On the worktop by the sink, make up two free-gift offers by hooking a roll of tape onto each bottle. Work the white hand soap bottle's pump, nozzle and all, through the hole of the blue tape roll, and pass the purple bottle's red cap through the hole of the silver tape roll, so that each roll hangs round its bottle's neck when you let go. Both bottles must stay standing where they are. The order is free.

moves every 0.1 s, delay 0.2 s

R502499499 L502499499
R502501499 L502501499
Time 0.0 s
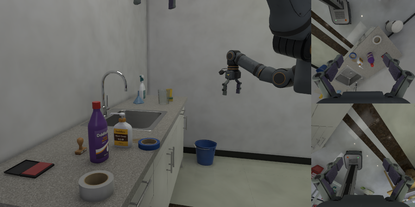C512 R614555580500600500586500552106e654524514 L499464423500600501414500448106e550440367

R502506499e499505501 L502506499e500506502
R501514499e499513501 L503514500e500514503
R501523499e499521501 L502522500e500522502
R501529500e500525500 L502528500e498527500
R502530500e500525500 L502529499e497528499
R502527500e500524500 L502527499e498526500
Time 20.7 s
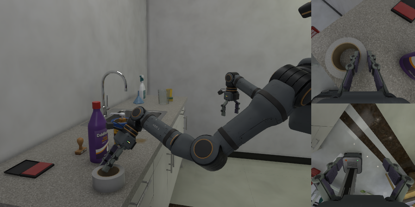C512 R614587580500600500586500552106e654556514 L451599443442574466448499586021e539570403

L500440507
L499438510500501500500
L498439513500503500500
L498439515500505500500
L497440518500508500500
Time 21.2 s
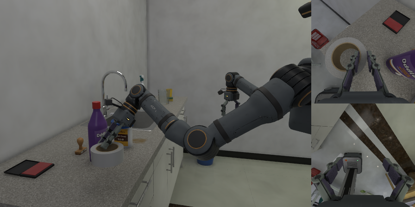C512 R614587580500600500586500552106e654556514 L451575446442575466449499586021e534563407

L497441521500509500500
L496443525499511500500
L496444528500512501500
L495448529500513501500
L495453528500513501500
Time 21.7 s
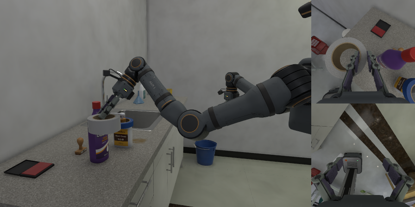C512 R614587580500600500586500552106e654556514 L449549456439575474461500592021e531554420

L496463523500511501500
L498474517500508501500
L500485509
L501493503500502500500
hold
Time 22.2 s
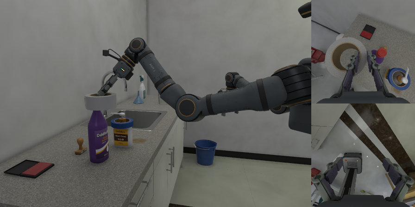C512 R614587580500600500586500552106e654556514 L446532467435575485476499597021e530542433

hold
L503498499
hold
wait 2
L504498499
hold
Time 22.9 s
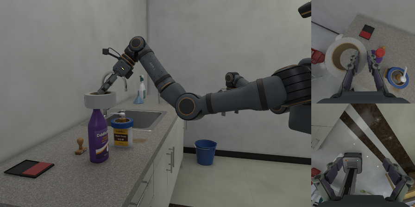C512 R614587580500600500586500552106e654556514 L446532467435575486477499597021e530541433

hold
hold
L501491505499504501500
L499483512500509501500
L496471525500514501500
L494463536501518500500
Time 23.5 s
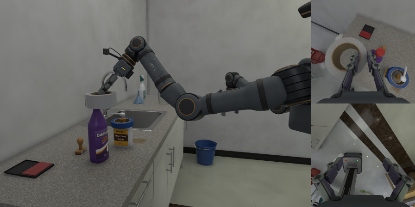C512 R614587580500600500586500552106e654556514 L446532468435575486478499598021e530541433

L493461546501520501500
L492468549501522501500
L493489545501520502500
L494512537501518502500
L496532525500514501500
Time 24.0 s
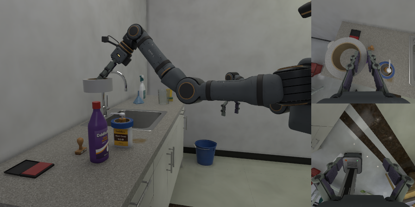C512 R614587580500600500586500552106e654556514 L443518484434575504504498600021e532526442

L498541515499509501500
L499542506497504500500
L501539502496501500500
L501535500495499499500
L501533500495498498500
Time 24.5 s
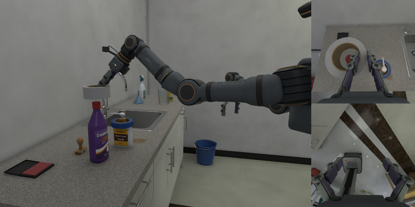C512 R613587580500600500586500552106e654556514 L440530495435574517524499597021e533531442

L500529500495498498500
L500525499495498497500
L500520499496499498500
L501517499496500497500
L501513498497500498500
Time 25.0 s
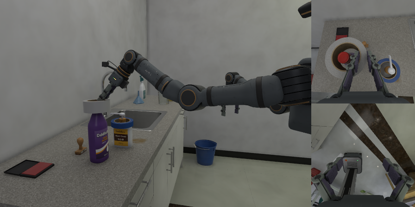C512 R614587580500600500586500552106e654556514 L439546496437577510522506597021e534535443

L502511498497500498500
L502510498497500498500
L502508499
L502504499
L503501499499500500500
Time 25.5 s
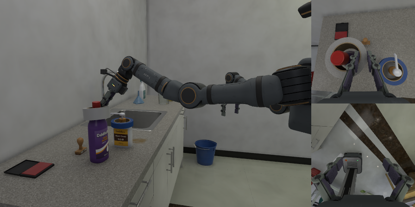C512 R614587580500600500586500552106e654556514 L438553496440580506522510597021e534533444

hold
hold
hold
L503498498500500500510
L503498498500500500509
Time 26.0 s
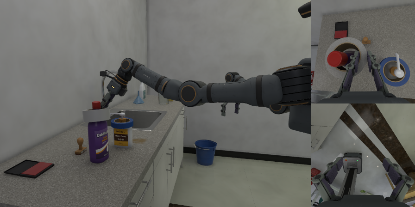C512 R614587580500600500586500552106e654556514 L438555496441580505522511597021e534531444

hold
hold
L505494499
L508484500
L512471500500500500508
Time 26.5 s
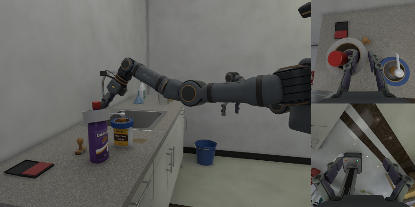C512 R614587580500600500586500552106e654556514 L438555496441580505522511597030e534531444

L514459500
L519452497500500500534
L526449492
L534453485500500500540
L538458480500500500537
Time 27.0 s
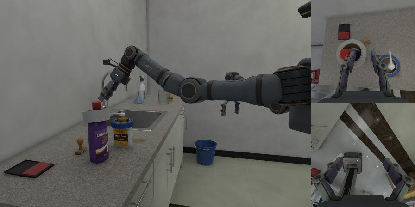C512 R614587580500600500586500552106e654556514 L443540496441580505522511597050e535529446

L536468479500500500535
L529476482
L519486488
hold
L503498498
